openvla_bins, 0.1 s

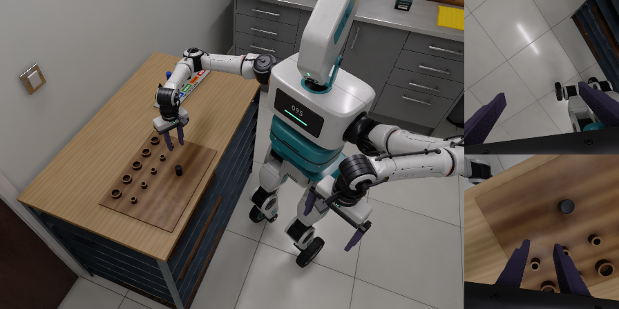R -232 -40 1359, -1 62 78, -81 45 -37, 42. L 260 200 900, -1 63 78, -67 -58 46, 128. Base. Camera 1129, 1 -63 -78

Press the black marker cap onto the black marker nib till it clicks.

131 144 121 128 128 128 83 128 128 128 128 128 128 255 128 128 128
